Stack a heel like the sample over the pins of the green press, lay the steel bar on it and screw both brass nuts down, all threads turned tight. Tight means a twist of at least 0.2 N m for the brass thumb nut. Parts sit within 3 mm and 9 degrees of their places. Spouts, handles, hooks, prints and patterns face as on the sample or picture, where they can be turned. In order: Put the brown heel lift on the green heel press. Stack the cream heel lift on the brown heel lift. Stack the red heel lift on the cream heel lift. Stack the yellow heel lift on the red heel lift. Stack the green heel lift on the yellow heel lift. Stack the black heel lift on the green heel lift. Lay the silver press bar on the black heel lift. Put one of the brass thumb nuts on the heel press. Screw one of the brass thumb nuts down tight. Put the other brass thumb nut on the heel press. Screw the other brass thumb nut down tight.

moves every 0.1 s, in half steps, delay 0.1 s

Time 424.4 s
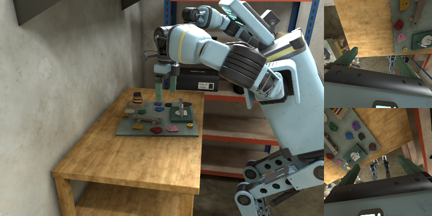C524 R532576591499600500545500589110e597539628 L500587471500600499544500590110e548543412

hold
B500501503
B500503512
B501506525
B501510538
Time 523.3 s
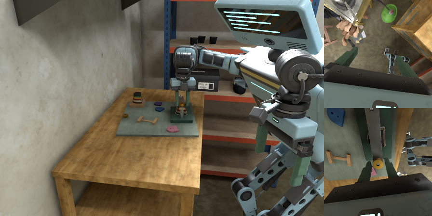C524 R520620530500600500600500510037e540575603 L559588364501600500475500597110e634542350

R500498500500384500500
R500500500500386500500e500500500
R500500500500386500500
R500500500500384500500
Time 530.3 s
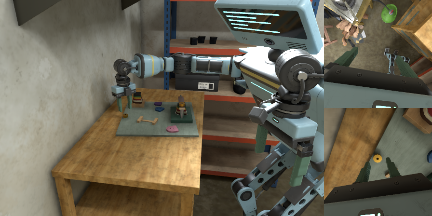C524 R449632540500600500577500564045e521579566 L559587364501600500475501597110e634542350

hold
hold
hold
hold
R502514499
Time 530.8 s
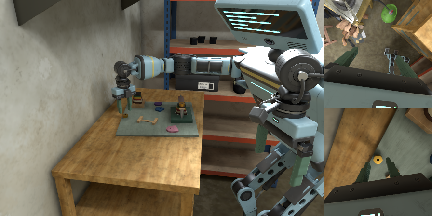C524 R449633540500600500577500564045e521580566 L559587364501600500475500597110e634542350

R502530499
R500536500
R499530498
R500518500
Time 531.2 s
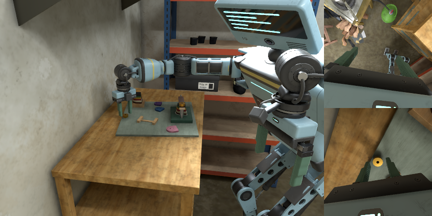C524 R449638540500600500577500564045e521582566 L559587364501600500475500597110e634542350

R500506500
hold
R500500500500500500475
hold
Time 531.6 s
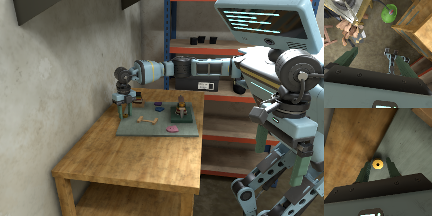C524 R449640540500600500577500564045e521584566 L559587364501600500475500597110e634542350

hold
hold
hold
hold
R500484500
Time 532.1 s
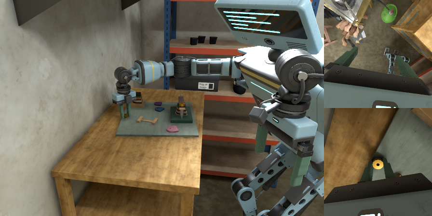C524 R449640540500600500577500564028e521584566 L559587364501600500475500597110e634542350

R500466500
R503436500500498500500
R511412502500492500500
R529398509500480500500
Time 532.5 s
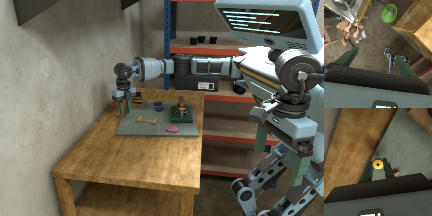C524 R449633540500600500576500564028e521580566 L559587364501600500475500597110e634542350

R548404514502468499500
R568428522502454499500
R582456524500444500500e538482591
R592480526499438498500
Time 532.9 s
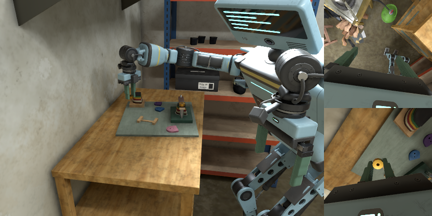C524 R458614542499600500560500580028e525572578 L559587364501600500475500597110e634542350

R596494526500436497500
R596500526500436497500
R596502526500434497500
R595502527499434498500
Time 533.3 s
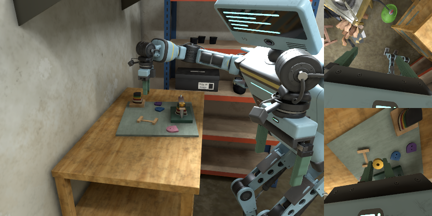C524 R478611548499600500518500598028e536572597 L559587364501600500475500597110e634542350

R595502527499434498500
R595502527500436497500
R593502525502436499500
R593504525502436499500
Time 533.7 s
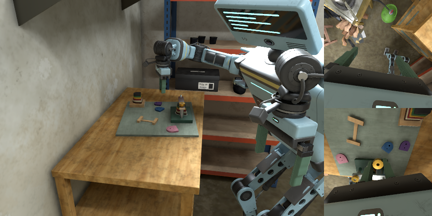C524 R498611553499600500470500596028e548574610 L559587364501600500475500597110e634542350

R589506523500438497500
R574510520500450497500
R554512515499464498500
R529514509499480498500
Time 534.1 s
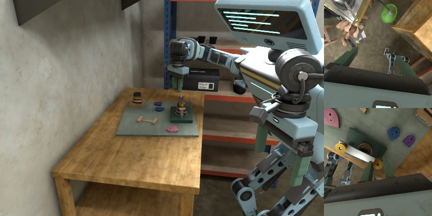C524 R517612558498600500433499574028e560576619 L559587364501600500475500597110e634542350

R510514503
R502510499
hold
hold
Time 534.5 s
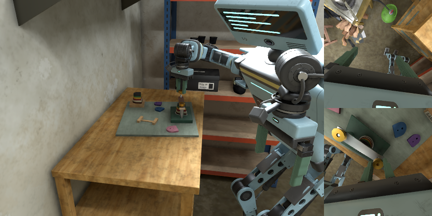C524 R520615559499600500427499568028e563577621 L559587364501600500475500597110e634542350

hold
hold
R498508501500498500500
R498516501
R501516502
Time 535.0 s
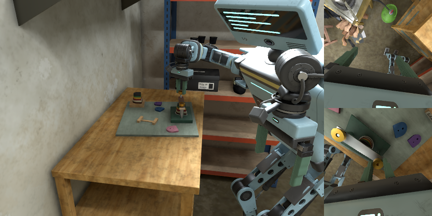C524 R520616559499600500426500568028e563577621 L559587364501600500475500597110e634542350

R501514502
R500514500
R500514500
hold
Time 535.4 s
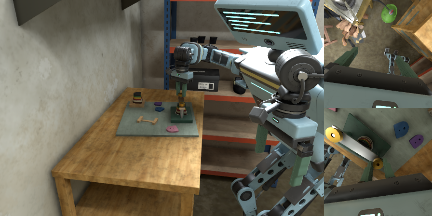C524 R520619559499600500426499568028e564577621 L559587364501600500475500597110e634542350

R500508500
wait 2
R500508500500548500500
R500506500499594498500e501496502
R500506500499614498500
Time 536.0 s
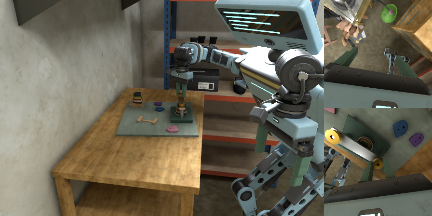C524 R520619559499600500436499577028e564578621 L559587364501600500475500597110e634542350

R500506500500616500500
R500506500500616500500
R500506500499616498500
R501506502499618498500
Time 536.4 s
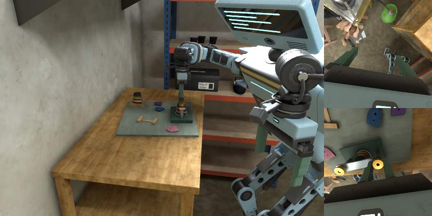C524 R520619559499600500514500599028e564577621 L559588364501600500475500597110e634542350

R501506502500618500500e504494502 Le501500502
R501506502500616500500
R501506502498616501500
R501506502498618501500
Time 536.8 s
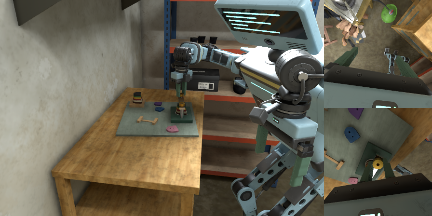C524 R520619559500600500584500554028e564577621 L559588364501600500475500597110e634542351

R501506502500618500500
R501506502500616500500
R501506502498616501500
R501506502500618500500
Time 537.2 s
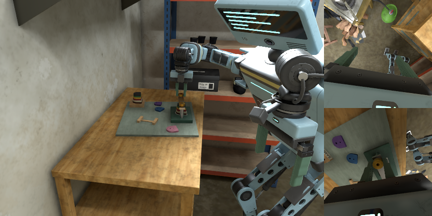C524 R520619559500600500596500472028e564577621 L559587364501600500475500597110e634542351

R501506502500618500500e504496502 Le500502500
R501506502500616500500
R503506500500616500500
R503506500500618500500
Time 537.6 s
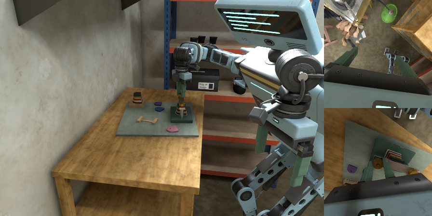C524 R520619559499600500542500409028e564577621 L559588364501600500475500597110e634542351

R503506500500618500500
R503506500500616500500
R503506500500616500500
R502506499500616500500e503494500 Le500500500
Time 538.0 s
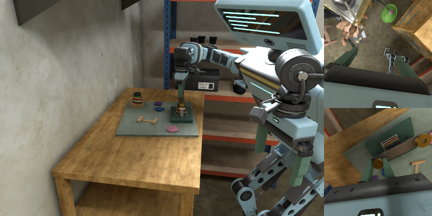C524 R520619559499600500459499409028e564577622 L559587364501600500475500597110e634542351

R502506499500616500500
R500504500500618500500
R500502500500618500500
R500502500500616500500
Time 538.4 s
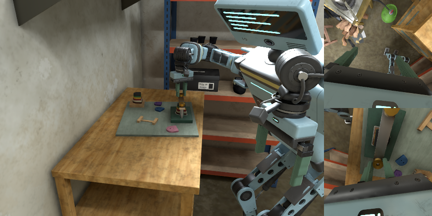C524 R520619559499600500404499471028e564576621 L559587364501600500475500597110e634542351

R500500500500582500500
R500500500500536500510
R500500500500508500509
hold
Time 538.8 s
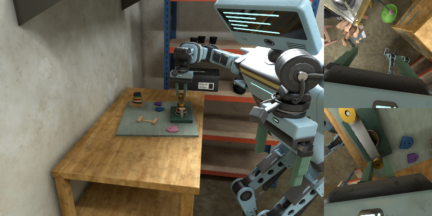C524 R520619559500600500404500529031e564577621 L559587364501600500475500597110e634542351

hold
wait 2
R500500500500452500500
R502500499500406500500
R502500499500386500500
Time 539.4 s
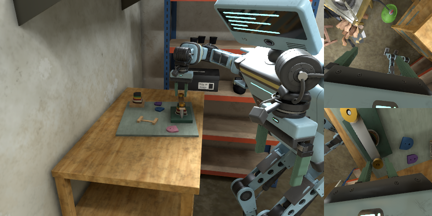C524 R520619559500600500403500525037e564577621 L559587364501600500475500597110e634542351

R500500500500386500500e501496502
R501500502500384500500 Le499504498
R501500502500384500500e501498502
R500500500500384500500
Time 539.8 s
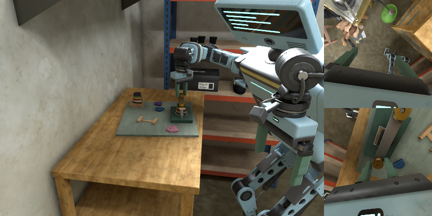C524 R520619559499600500416499446037e564577621 L559587364501600500475501597110e634542350

R499498498500386500500
R500502500500386500500
R500500500500384500500
R501500502500384500500
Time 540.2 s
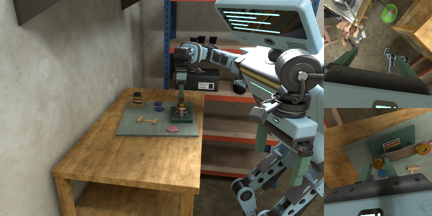C524 R520619559500600500496500400037e564577621 L559588364501600500475500597110e634542350

R500500500500384500500e503494500 Le498500501
R498500501500386500500
R498498501500386500500
R500500500500384500500
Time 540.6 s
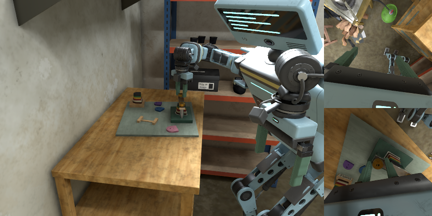C524 R520619559499600500573500432037e564576621 L559588364501600500475500597110e634542350

R500500500500384500500
R500502500500384500500
R500500500500384500500
R500500500500386500500
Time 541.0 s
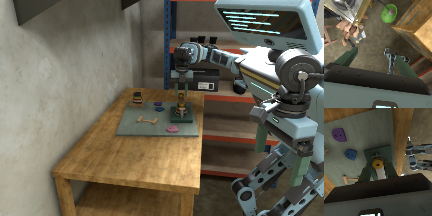C524 R520619559499600500599501510037e564577621 L559587364501600500475500597110e634542350

R500500500500386500500e501496502
R500500500500384500500
R500500500500384500500
R500502500500384500500
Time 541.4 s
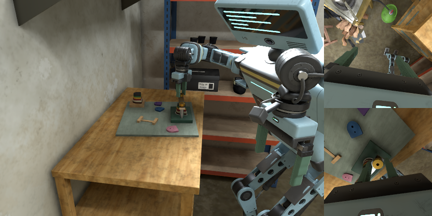C524 R520619559499600500558501582037e564577622 L559587364501600500475500597110e634542350

R500500500500384500500
R500500500500386500500
R500500500501386502500e500494500 Le501500502
R500500500501386502500
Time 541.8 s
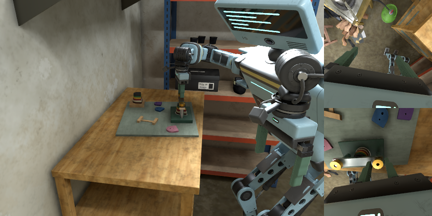C524 R520619559500600499477501597037e564578621 L559588364501600500475500597110e634542350

R500498500500418500500
R500500500500464500483
R500500500500492500500
hold
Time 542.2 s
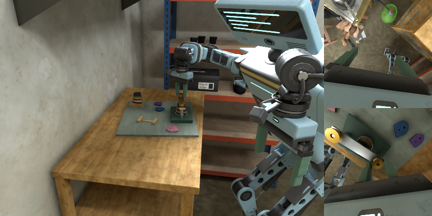C524 R520619559499600500427500568037e564577622 L559587364501600500475500597110e634542351

hold
hold
hold
R500502500500548500500
R500504500500596500500
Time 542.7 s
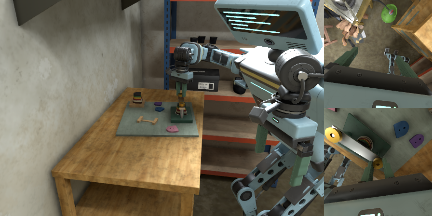C524 R520619559499600500427500568026e564577622 L559587364501600500475500597110e634542351

R500506500500614500500
R500506500500614500500
R500508500499616498500
R500508500499616498500
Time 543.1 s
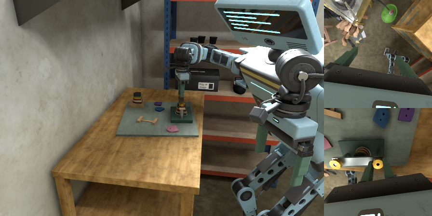C524 R520619559499600500494500600026e564577621 L559587364501600500475500597110e634542351

R500508500500616500500e503494500 Le500502500
R500508500500616500500
R501508502499616498500
R501508502500616500500
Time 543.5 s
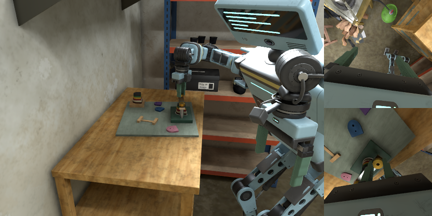C524 R520619559499600500571500570026e564577621 L559588364501600500475500597110e634542351

R501508502500616500500
R501508502500616500500
R501508502500616500500
R501508502500616500500
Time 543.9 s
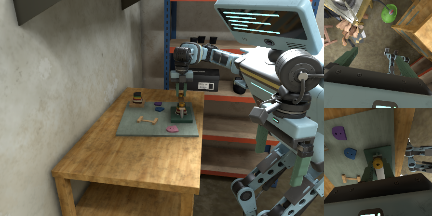C524 R520619559500600500600500492026e563577621 L559588364501600500475500597110e634542351

R501508502500618500500e505496504 Le500500500
R501508502500616500500
R501508502500616500500
R501508502500616500500
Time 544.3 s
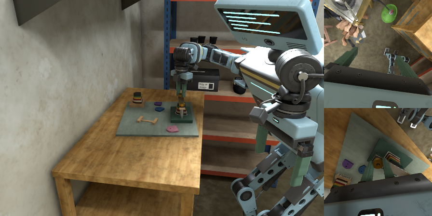C524 R520620559500600500559500420026e564576621 L559587364501600500475500597110e634542351

R501508502500616500500
R503508500500616500500
R503508500500616500500
R503508500500616500500
